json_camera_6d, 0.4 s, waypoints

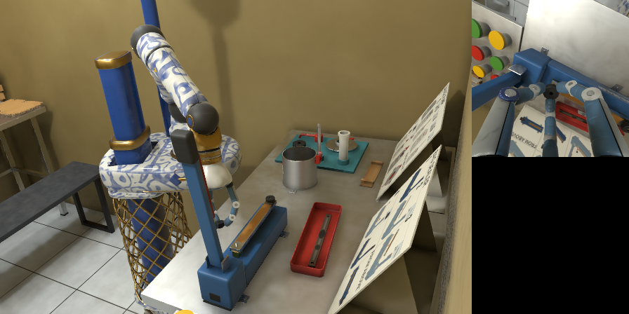R -41 156 983, 14 97 21, 58 -25 77, 21, tips 0 -17 146, 17 10 146, -16 9 146. Base. Camera 1533, -10 -89 -45
{"arm": {"position": [-0.041, 0.156, 0.983], "rotation": [-0.802, -0.012, 0.598, 0.582, -0.247, 0.775], "gripper": 0.021, "thumb": [0.000, -0.017, 0.146], "index": [0.017, 0.010, 0.146], "middle": [-0.016, 0.009, 0.146]}, "base": [0.000, 0.000, 0.000]}

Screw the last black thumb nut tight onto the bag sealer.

{"arm": {"position": [-0.009, 0.168, 0.979], "rotation": [-0.990, 0.066, 0.121, 0.083, -0.418, 0.905], "gripper": 0.006, "thumb": [0.000, -0.005, 0.141], "index": [0.001, 0.000, 0.137], "middle": [0.001, 0.001, 0.137]}, "base": [0.000, 0.000, 0.000]}
